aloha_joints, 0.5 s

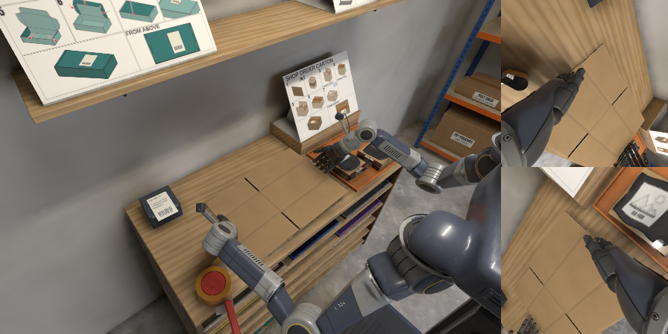R joints 32 39 -52 91 42 -79 112, 567 -67 126, 23 87 -44, 41 -50 -76, 32, tips 56 104 75, 27 143 97, 5 157 98, -18 148 94, -39 121 88. L joints 63 49 -60 68 83 -75 74, 569 286 105, 23 -95 -20, -42 -29 86, 30, tips 55 -104 74, 27 -142 99, 5 -157 98, -17 -149 92, -40 -123 85. Torso joints 601. Base. Camera 74 648 932, 55 -45 -70, -63 -78 0
[1.099, 0.850, -1.047, 1.182, 1.453, -1.301, 1.290, 0.32, 0.055, -0.104, 0.074, 0.027, -0.142, 0.099, 0.005, -0.157, 0.098, -0.017, -0.149, 0.092, -0.040, -0.123, 0.085, 0.566, 0.686, -0.904, 1.590, 0.731, -1.384, 1.953, 0.33, 0.056, 0.104, 0.075, 0.027, 0.143, 0.097, 0.005, 0.157, 0.098, -0.018, 0.148, 0.094, -0.039, 0.121, 0.088, 0.601, 0.000, 0.000, 0.000]

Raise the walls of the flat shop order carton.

[1.080, 0.812, -1.036, 1.186, 1.490, -1.299, 1.301, 0.29, 0.055, -0.104, 0.074, 0.027, -0.144, 0.096, 0.003, -0.150, 0.106, -0.023, -0.142, 0.099, -0.040, -0.123, 0.085, 0.423, 0.905, -0.878, 1.618, 0.739, -1.588, 2.124, 0.29, 0.055, 0.104, 0.075, 0.027, 0.144, 0.097, 0.005, 0.149, 0.107, -0.017, 0.138, 0.103, -0.040, 0.123, 0.085, 0.600, 0.000, 0.000, 0.000]
